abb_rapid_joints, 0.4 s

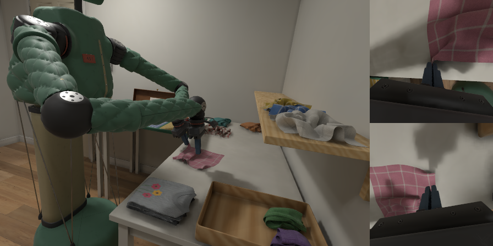R joints 63 31 -81 103 -122 87 70, 748 -28 867, 15 0 -99, 0 -100 0, 3. L joints 58 46 -90 122 -144 97 55, 620 204 808, 31 32 -89, -32 -85 -42, 2. Torso joints 751. Base. Camera 931 -849 1213, -29 92 -25, 94 32 8
T_ROB_R: MoveAbsJ [63.5,30.7,-80.7,102.8,-121.6,87.2,70.1], vmax, fine, tool0;
T_ROB_R: g_MoveTo 3.1;
T_ROB_L: MoveAbsJ [57.6,46.5,-89.9,121.6,-144.0,96.9,54.7], vmax, fine, tool0;
T_ROB_L: g_MoveTo 1.6;
Set_torso [751.4];
Set_base [0.0,0.0,0.0];

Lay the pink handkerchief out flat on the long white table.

T_ROB_R: MoveAbsJ [64.3,28.5,-79.6,93.7,-115.3,87.8,63.1], vmax, fine, tool0;
T_ROB_R: g_MoveTo 0.0;
T_ROB_L: MoveAbsJ [61.3,42.8,-96.8,120.4,-147.3,104.6,59.0], vmax, fine, tool0;
T_ROB_L: g_MoveTo 0.0;
